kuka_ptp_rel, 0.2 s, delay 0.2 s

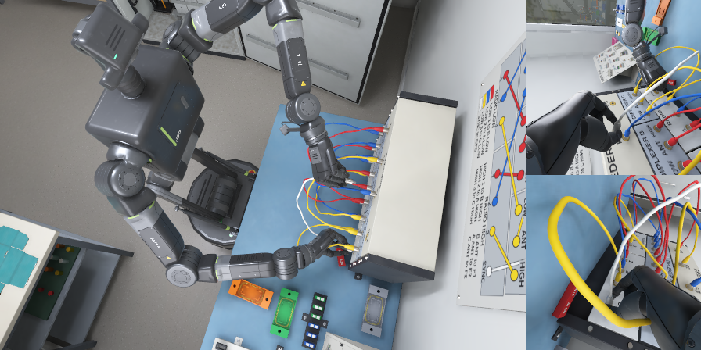R joints 31 32 -33 79 80 -31 -116, 628 -185 83, 89 2 -45, -2 100 0, 2, tips 16 34 124, 16 57 126, 7 45 63, -10 43 56, -22 42 51. L joints 124 16 -127 98 52 -17 17, 561 -47 323, 76 0 -64, 0 100 0, 2, tips 14 -34 124, 16 -58 125, 7 -44 64, -10 -42 57, -22 -41 52. Torso joints 387. Base. Camera 529 -346 1150, -21 29 -93, 95 29 -12

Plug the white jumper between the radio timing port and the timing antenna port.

R: PTP_REL {A1 1.03, A2 -0.86, A3 0.16, A4 -2.27, A5 1.37, A6 -0.46, A7 -2.09}
R: GRIP(0.0)
L: PTP_REL {A1 -0.01, A2 -0.07, A3 -0.10, A4 -0.14, A5 0.11, A6 0.14, A7 -0.06}
L: GRIP(0.0)
SET_base({forward -0.3, left 0.0, turn_left -0.04})
